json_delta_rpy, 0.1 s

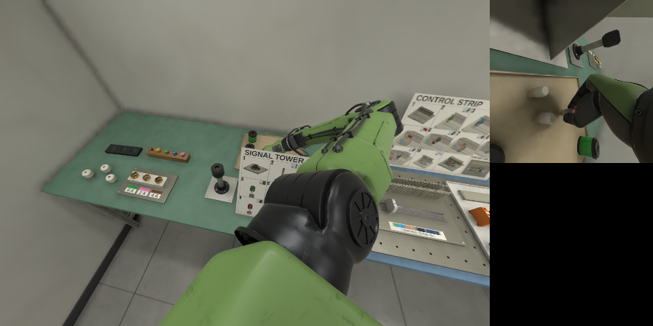R 330 -535 42, 49 -24 -84, 44 90 0, 4, tips 16 33 125, 15 60 126, 7 44 65, -10 41 57. Base. Head -52 54. Camera 95 -59 702, 36 -46 -81, -79 -61 0

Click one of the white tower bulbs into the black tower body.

{"arm": {"position": {"x": -1.0, "y": 0.7, "z": 8.3}, "grip": 0.00}}
